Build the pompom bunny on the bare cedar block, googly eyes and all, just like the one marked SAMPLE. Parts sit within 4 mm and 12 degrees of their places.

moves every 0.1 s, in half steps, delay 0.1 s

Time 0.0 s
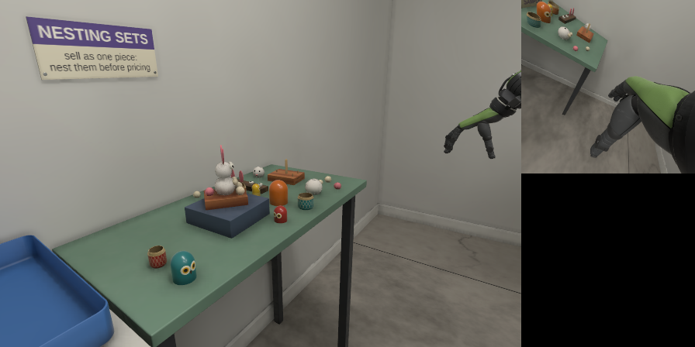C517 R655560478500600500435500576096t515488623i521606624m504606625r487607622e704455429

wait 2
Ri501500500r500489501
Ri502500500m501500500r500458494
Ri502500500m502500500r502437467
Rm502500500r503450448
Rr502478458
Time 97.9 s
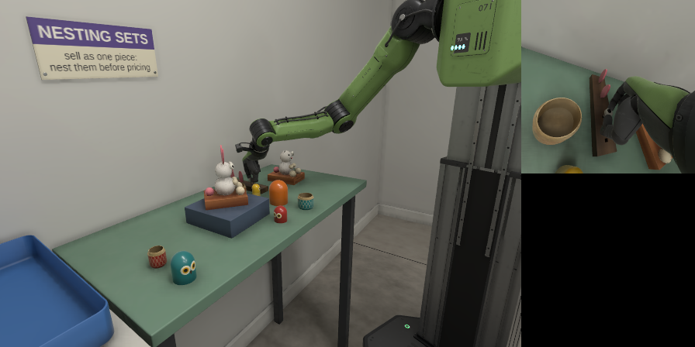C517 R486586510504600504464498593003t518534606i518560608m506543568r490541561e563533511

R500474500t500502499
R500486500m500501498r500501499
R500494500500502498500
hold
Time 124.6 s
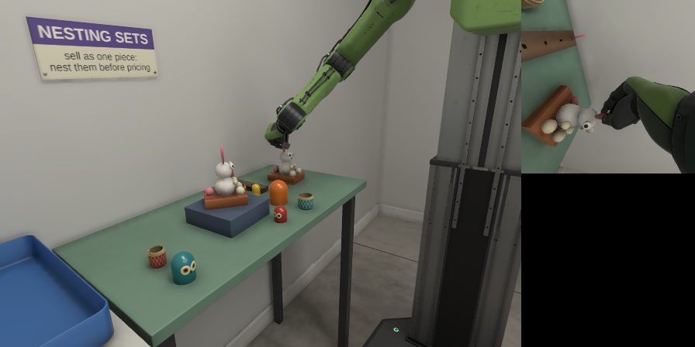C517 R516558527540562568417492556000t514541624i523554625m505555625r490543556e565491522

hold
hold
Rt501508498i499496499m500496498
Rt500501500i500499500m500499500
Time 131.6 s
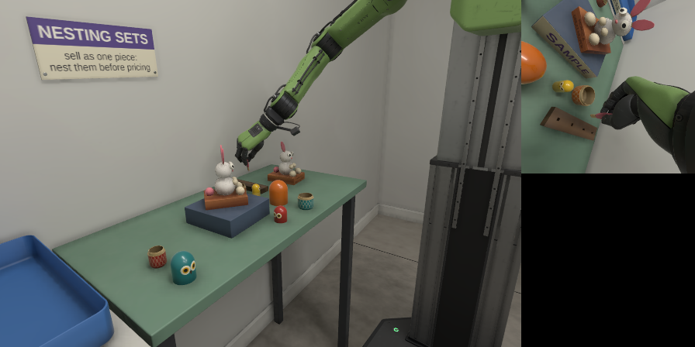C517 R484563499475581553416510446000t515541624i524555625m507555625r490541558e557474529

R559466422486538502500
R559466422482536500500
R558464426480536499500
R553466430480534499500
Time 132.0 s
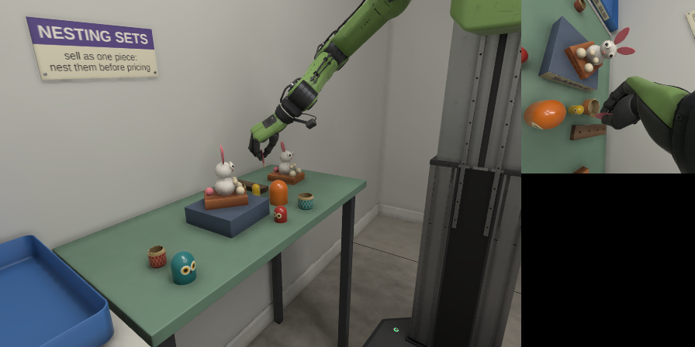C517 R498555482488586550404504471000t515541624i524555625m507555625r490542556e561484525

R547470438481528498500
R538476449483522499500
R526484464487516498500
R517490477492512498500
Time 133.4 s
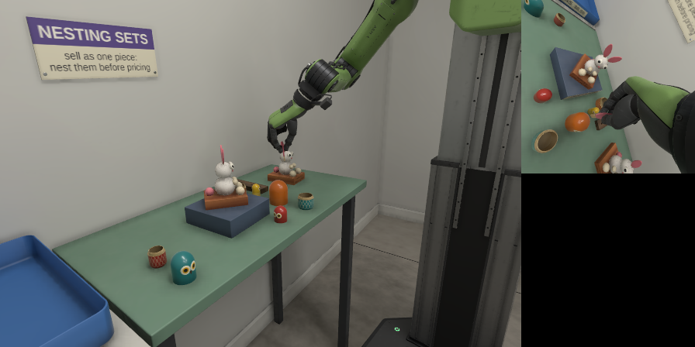C517 R512547470503594535400502502000t515541624i524555625m507555625r490542556e569497520

R501500503 B500500436
R501500503 B500500430
B500500429
B500500431
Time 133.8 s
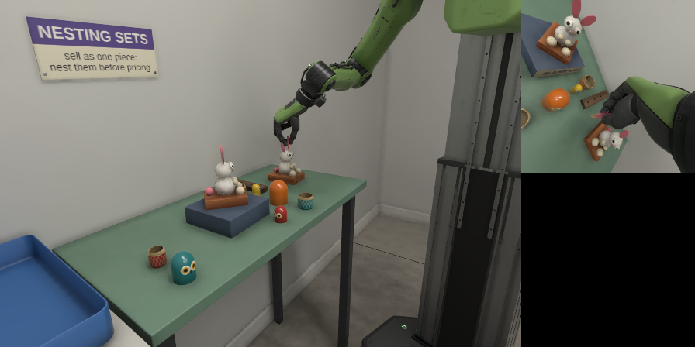C517 R519547495509594534402502521000t515541624i524555625m507555625r490542556e584497532

B500500436
B500500446
B500500457
R498500498 B500500470
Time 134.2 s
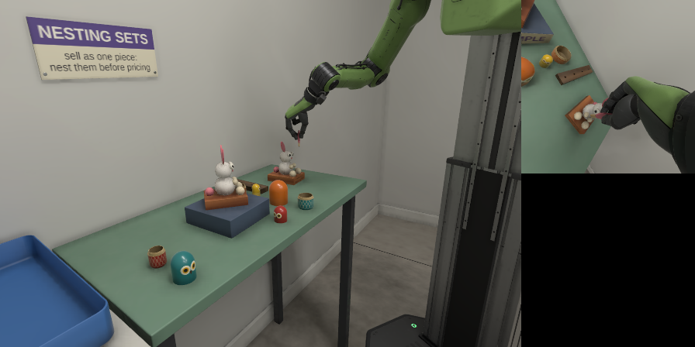C517 R530547517515594531408502539000t515541624i524555625m507555625r490542556e602497541

B500500485
R498498496
hold
hold
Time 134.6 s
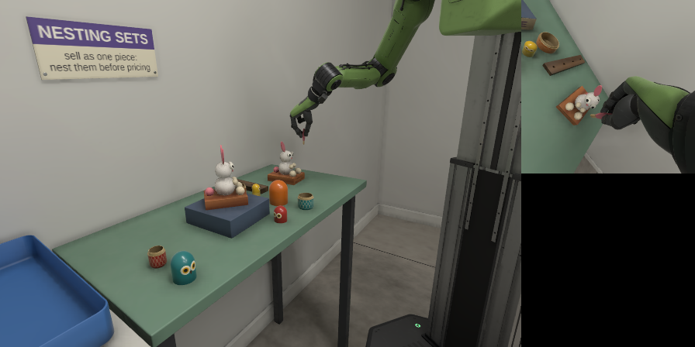C517 R535547523517594530410502545000t515541624i524555625m507555625r490542556e607497543

R500500500
hold
hold
R494500506500502502500
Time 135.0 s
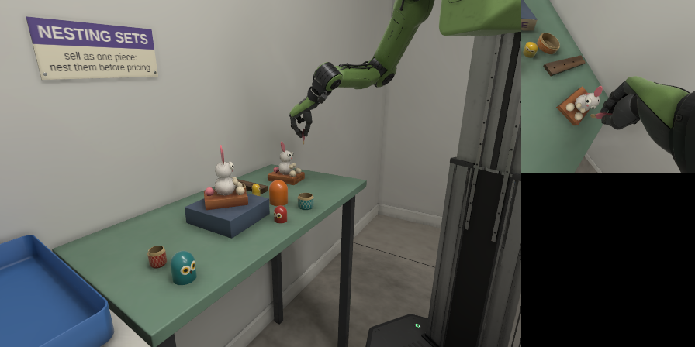C517 R534547523517594530410502544000t515541624i524555625m507555625r490542556e607497543

R487500517502504504500
R477502531502508508500
R469502541502510512500
R464504547502512512500
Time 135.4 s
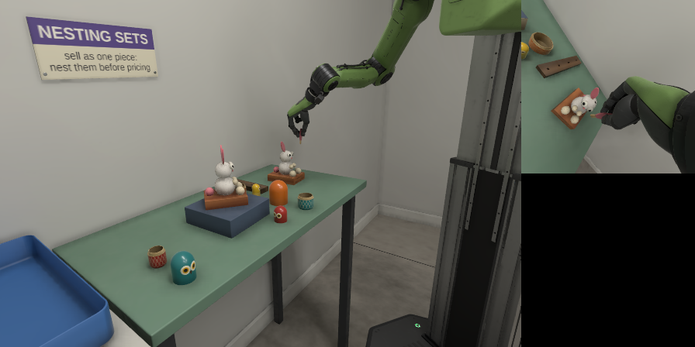C517 R531547527515594531412499547000t515541624i524555625m507555625r490542556e606495545

R464506547502512512500
R471514533498508508500
R481520515496506504500
R490518502496504500500
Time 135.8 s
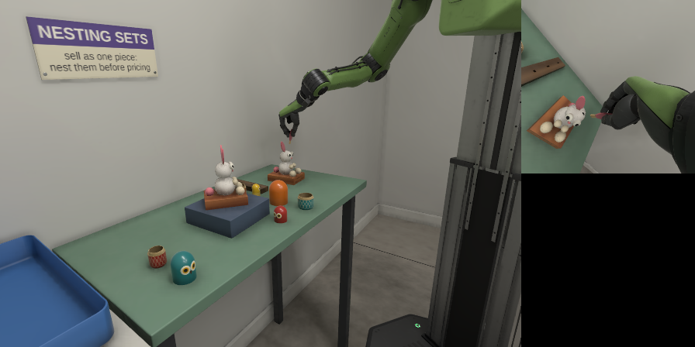C517 R524549536510595530416492554000t515541624i524555625m507555625r490542556e603493546

R494514496
R498508498
hold
R500500500500500500500
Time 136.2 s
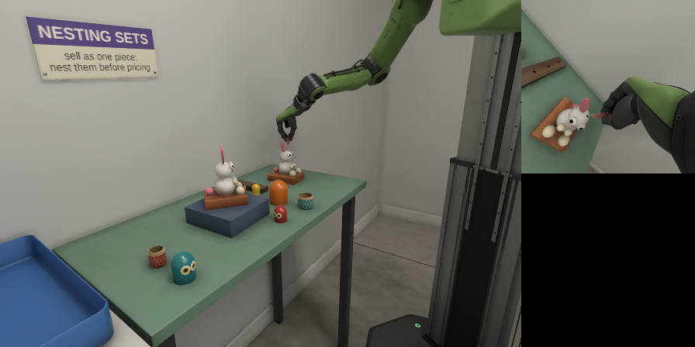C517 R522553536511595528417493556000t515541624i524555625m507555625r490542556e602495544

hold
hold
R500504498500502498500
R498508498
R498510498498502498500
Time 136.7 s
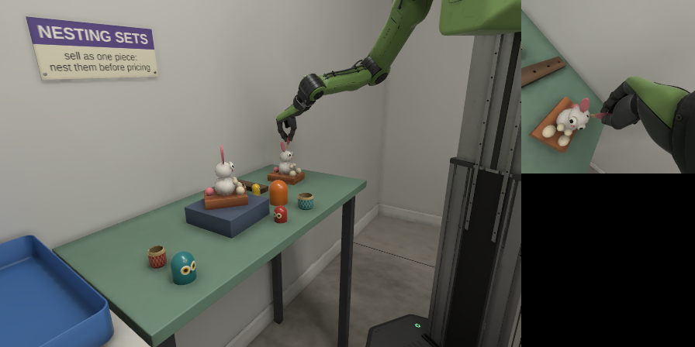C517 R522553536512595528418494556000t515541624i524555625m507555625r490542556e602496544

R498508498
R498506498
R498506498498500500500
R498508498
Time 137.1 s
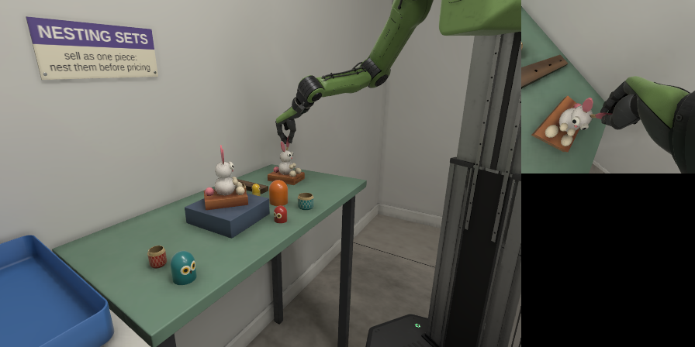C517 R522555535513595527418495557000t515541624i524555625m507555625r490542556e602497542

R498510498498502498500
R498510496t502515495m498491496r499501500
R498508496498500500500
hold
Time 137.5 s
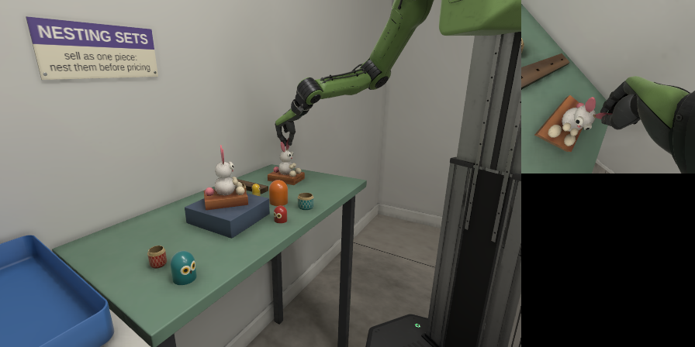C517 R521557535514596525418497558000t515540624i524555625m507554625r490542556e601499540

Ri499493497m500493496
R500500500
hold
Rt502512496i499495498m499494497
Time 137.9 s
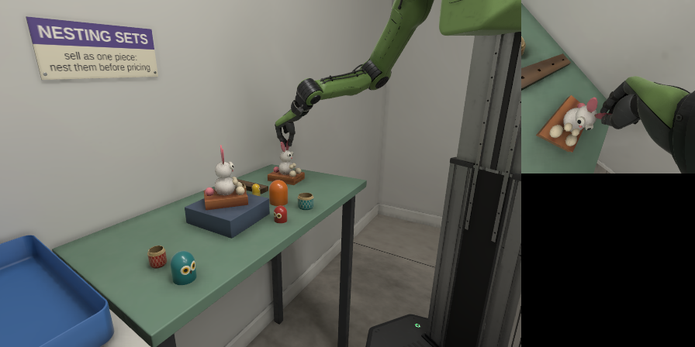C517 R521558535514596525418497558000t515540625i524554625m506554625r489543556e601499540

Rt501504499i499498500m499498499
Rt500499500i500501500m500501500
Rt500498500i500502500m500502500
Rt500497500i500503500m500503500
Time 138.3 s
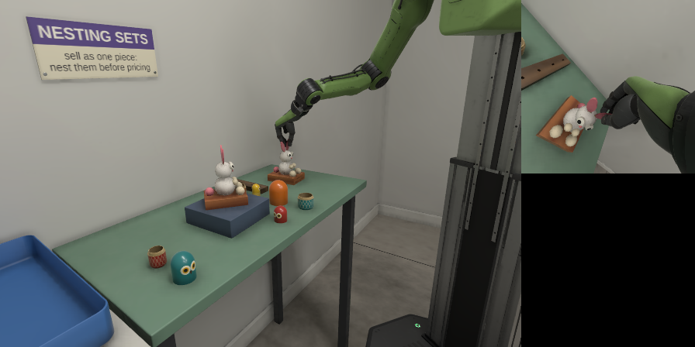C517 R521558535514596525418497558001t515539625i524555626m506556626r489543556e601499540

Rt500496500i500504500m500504500
Rt500493500i500505500m500505500r500498504
Rt500495500i499503500m500503500r500499505
Rr501499505
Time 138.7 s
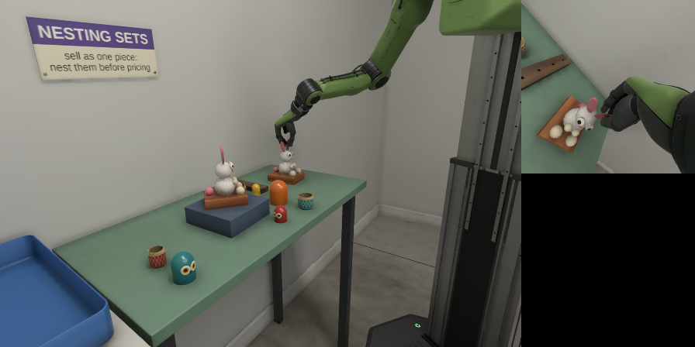C517 R521558535514596525418497558010t515535625i524560625m506560625r489542557e601499540

Rr501499505
R500498500r500499505
R502492502502500500500
R506482504504500502500r500500502
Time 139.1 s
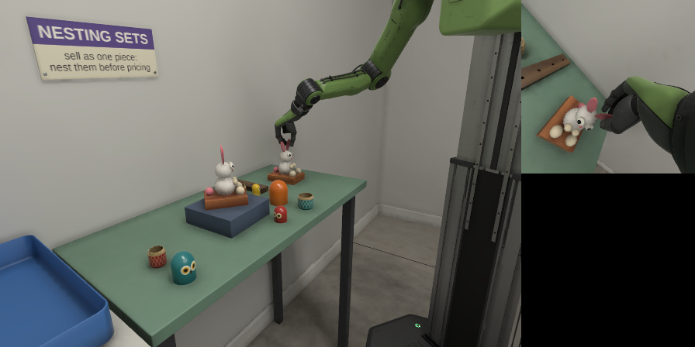C517 R521558535514596525418497558014t515532625i523561626m506561625r490541564e601499540

R510466508506498504500
R512452512510498504500
R515440517516500501500
R515434519520500499500
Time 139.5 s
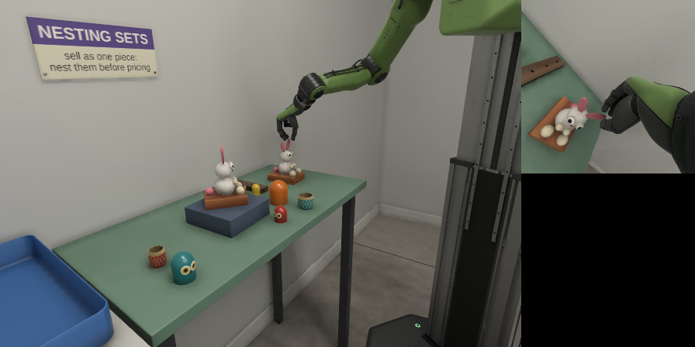C517 R523551537511595530418492557014t515532625i523561626m506561625r490541566e602494545

R513436518520502499500
R513444516518502499500
R510454512514502497500
R508464510512502498500
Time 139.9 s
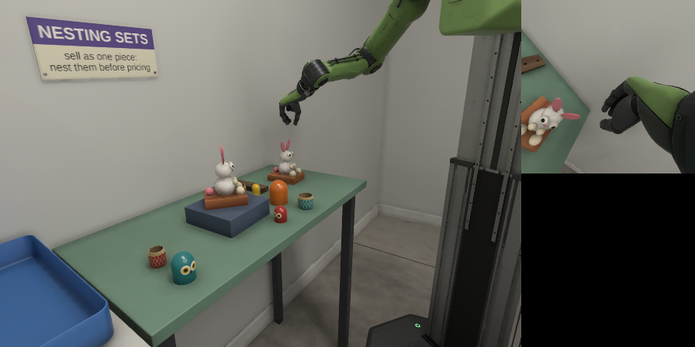C517 R526537541512590542418485556014t515532625i523561626m506561625r490541566e599485552

R506474508510502500500
R504482506506500500500
hold
hold
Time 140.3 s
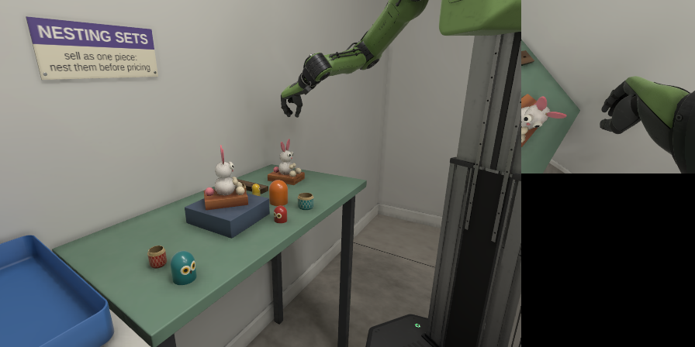C517 R527531543513587548419481555014t515532625i523561626m506561625r490541566e597481554

hold
hold
hold
hold
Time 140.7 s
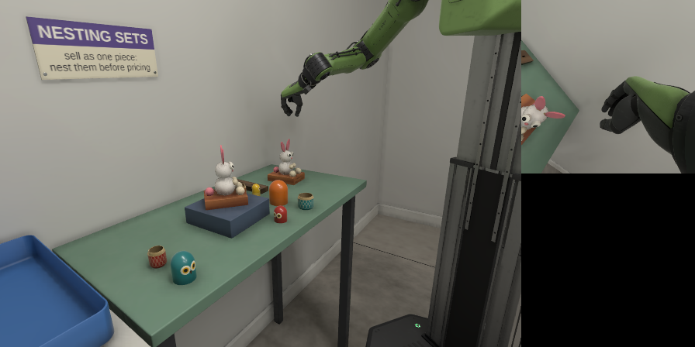C517 R527530543513586549419481555014t515532625i523561626m506561625r490541566e597481554

hold
hold
hold
hold
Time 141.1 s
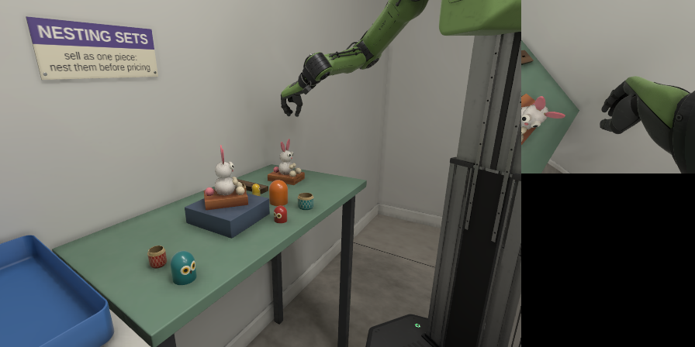C517 R527530543513586549419481555014t515532625i523561626m506561625r490541566e597481554

done
